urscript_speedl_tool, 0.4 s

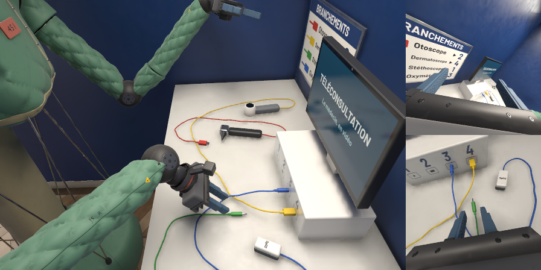R 20 574 415, 68 74 0, -1 0 -100, 32. L 143 256 961, 69 7 -72, -66 -33 -67, 110. Camera 635, -4 63 77, 100 6 0

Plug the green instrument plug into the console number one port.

speedl(in_tool([-0.002, 0.000, 0.082, -0.02, 0.02, 0.01]), a=5) # right
rq_move(196) # right
speedl(in_tool([0.001, 0.001, -0.001, 0.00, 0.00, 0.00]), a=5) # left
rq_move(0) # left
